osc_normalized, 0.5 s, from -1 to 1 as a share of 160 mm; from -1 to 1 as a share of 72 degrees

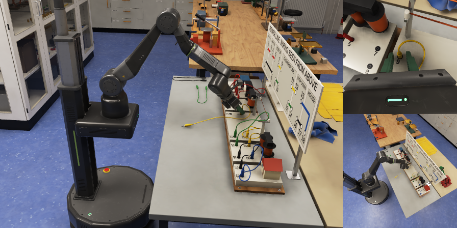R 723 -26 67, 61 27 -75, 40 -92 0, 30. Base. Camera 453 -1514 854, -5 87 -49, 100 7 2

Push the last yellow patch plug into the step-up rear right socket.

[-0.266, -0.092, 0.415, -0.003, 0.002, 0.004, 0.45, 0.000, 0.000, 0.000]
